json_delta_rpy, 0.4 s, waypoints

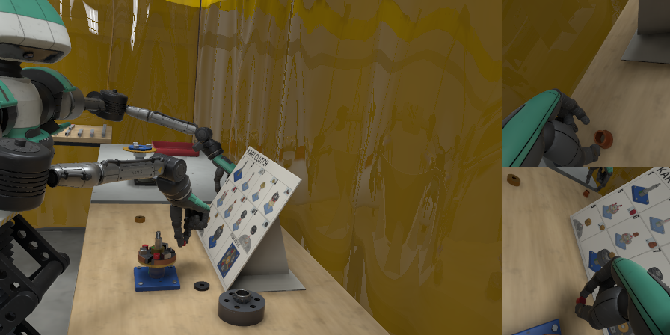R 470 -78 931, 1 0 -100, 47 88 0, 1, tips 15 35 125, 16 58 126, 6 44 68, -10 40 60, -21 40 54. L 579 402 918, -1 1 -100, -94 33 1, 20, tips 15 -22 124, 15 -71 126, 6 -44 74, -10 -40 66, -21 -39 60. Base. Camera 532 -1151 1337, 8 98 -20, 99 -6 9

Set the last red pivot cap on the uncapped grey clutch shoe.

{"right": {"position": {"x": -21.1, "y": -53.1, "z": 24.8}, "rotation": {"roll": -0.1, "pitch": 0.1, "yaw": 13.1}, "grip": 0.00, "thumb": {"thumb_x": 0.7, "thumb_y": 11.7, "thumb_z": -3.4}, "index": {"index_x": 1.7, "index_y": -10.9, "index_z": -3.5}, "middle": {"middle_x": 0.0, "middle_y": 0.0, "middle_z": -3.6}, "ring": {"ring_x": 0.0, "ring_y": 1.0, "ring_z": -3.6}, "little": {"little_x": -0.1, "little_y": 1.0, "little_z": -2.5}}, "left": {"position": {"x": 0.0, "y": -0.3, "z": 0.0}, "thumb": {"thumb_x": 0.1, "thumb_y": -0.1, "thumb_z": 0.0}, "index": {"index_x": -0.1, "index_y": -0.2, "index_z": 0.0}, "middle": {"middle_x": 0.0, "middle_y": 0.1, "middle_z": 0.0}, "ring": {"ring_x": -0.1, "ring_y": 0.4, "ring_z": -0.7}, "little": {"little_x": -0.6, "little_y": 0.0, "little_z": -0.5}}}
